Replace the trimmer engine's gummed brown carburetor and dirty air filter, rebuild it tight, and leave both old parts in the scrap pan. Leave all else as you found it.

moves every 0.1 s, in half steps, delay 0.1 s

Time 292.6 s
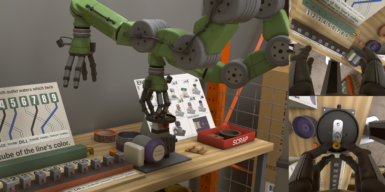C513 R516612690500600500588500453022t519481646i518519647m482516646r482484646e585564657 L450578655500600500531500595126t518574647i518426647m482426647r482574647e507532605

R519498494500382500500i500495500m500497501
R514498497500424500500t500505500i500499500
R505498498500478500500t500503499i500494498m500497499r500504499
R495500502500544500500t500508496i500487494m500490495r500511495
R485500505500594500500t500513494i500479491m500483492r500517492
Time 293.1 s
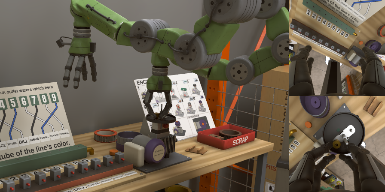C513 R519612689500600500600500503017t519484647i518516647m482512646r482489646e588562656 L450578655500600500531500595126t518574647i518426647m482426647r482574647e507532605

R483498507500620500500t500514494i500480491m500485493r500515492
R486498510502626501500i500480491r500512494
R489498513502628501500m500488495
R492498516500628500500t500510496i500485494m500491496r500509496
R496498518500628500500t500503499i500495499m500497499r500503499
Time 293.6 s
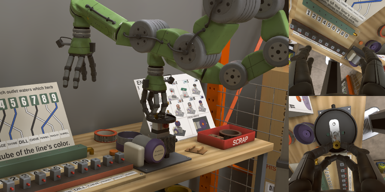C513 R514613692500600500542500409014t518485646i518515646m482506644r482495643e583568659 L450578655500600500531500595126t518574647i518426647m482426647r482574647e507532605

R500498517500618500500t500499500i500501500m500501500r500499500
R502498511500576500500t500499500i500501500m500501500r500499500
R504498501500522500500t500498500i500502500m500502500r500498500
R503498491500456500500t501497500i500502500m500502500r500498500
R504498482500406500500t501496500m500503500r500498500
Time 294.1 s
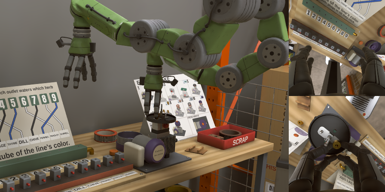C513 R514612694500600500492500400019t518483646i518518647m482508644r482493644e581570660 L450578655500600500531500595126t518574647i518426647m482426647r482574647e507532605

R507498481500380500500m500502500e512476491
R509498480500374500500t500499500m500506501r500493501
R514498484502374501500t500501500m500507502r500491502
R517502487502374501500t500502501i500497500m500502503r500498503
R518498492500374500500t500504500i500495500m500499502r500501502
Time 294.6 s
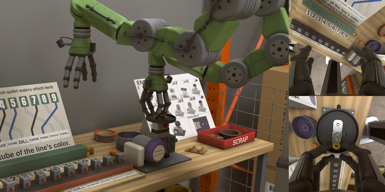C513 R517612690500600501588501453022t519481646i518518647m482515646r482485646e586564657 L450578655500600500531500595126t518574647i518426647m482426647r482574647e508532605

R517498493500382500500t500505500i500495500
R512498496500424500500t500506500i500499500
R505500498500478500500t500505498i500492496m500493497r500507497
R495500502500544500500t500509496i500484493m500486494r500514494
R487500506500594500500t500512494i500478490m500482491r500518491
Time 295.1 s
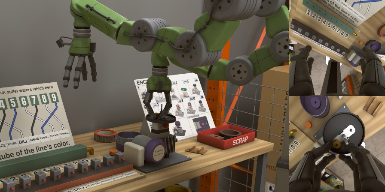C513 R519612689500600500600500503016t519484647i518516647m482510645r482491645e588562656 L450578655500600500531500595126t518574647i518426647m482426647r482574647e507532605

R485498507500620500500t500511495i500482493m500489495r500511495
R486498510500626500500t500512494i500481491m500488494r500512494
R488496515502628501500t500512495i500481492
R492496516502628501500t500509496i500486494m500491496r500509496
R496496518500628500500t500503499i500495499m500497499r500503499
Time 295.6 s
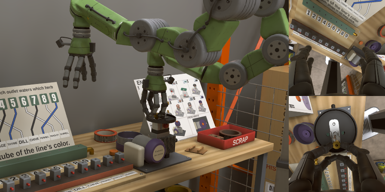C513 R515613691500600500552500415014t518485646i518515646m482506644r482495643e584566658 L450578655500600500531500595126t518574647i518426647m482426647r482574647e508532605

R500498517500618500500t500499500i500501500m500501500r500499500
R502498511500578500500t500499500i500502500m500501500r500499500
R503498503500524500500t500498500i500502500m500502500r500498500
R503498492500456500500t501497500i500502500m500502500r500498500
R504498484500404500500m500503500r500497500
